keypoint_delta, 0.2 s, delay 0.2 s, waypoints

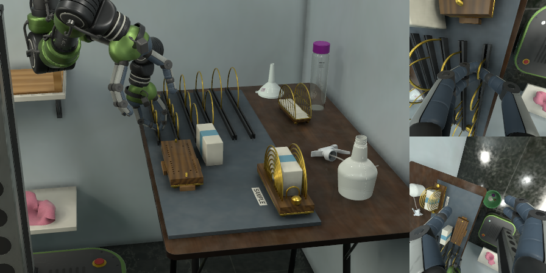R -112 524 1299, 32 94 -14, -80 19 -56, 95, tips 0 -57 145, 12 55 146, -12 55 147. L -134 831 1843, 40 92 7, -90 40 -15, 0, tips 0 7 145, 12 -5 147, -12 -5 147. Base. Camera 888, 0 43 90, 100 -1 0

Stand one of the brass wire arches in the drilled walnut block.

R500500500496501498503499502t500500500i500501500m500500500 L519453469t500498499i500503499m500504499 B501500500
